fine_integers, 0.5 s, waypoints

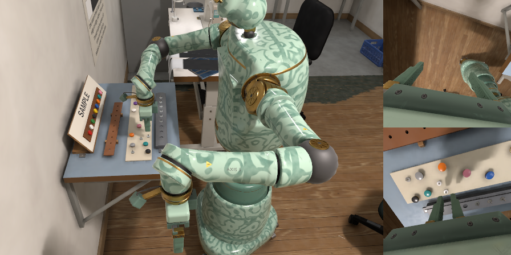R 434 -10 910, -1 -1 -100, -3 -100 1, 18. L 365 546 1056, 0 0 -100, 0 -100 0, 110. Base. Camera 400 966 1712, -11 -76 -64, -99 12 3
43445,-968,91021,31308,-525,-193,1841,36483,54637,105620,-31414,-12,19,11000,0,0,0

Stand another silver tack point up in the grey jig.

43506,-811,87465,31364,-510,-97,1841,36465,54621,105618,-31419,-15,7,11000,-4,-3,0
